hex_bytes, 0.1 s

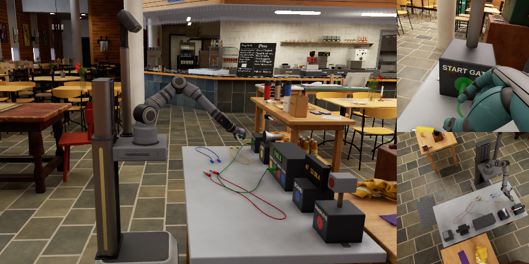R 257 508 1995, 9 78 62, 99 -1 -13, 15, tips 13 20 104, 13 59 105, 5 36 62. Base. Camera 588, 0 23 97, 100 -2 0

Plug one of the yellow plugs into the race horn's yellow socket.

7F07FB80E83B7DF7B7CF5800800800800800800800800800800800800
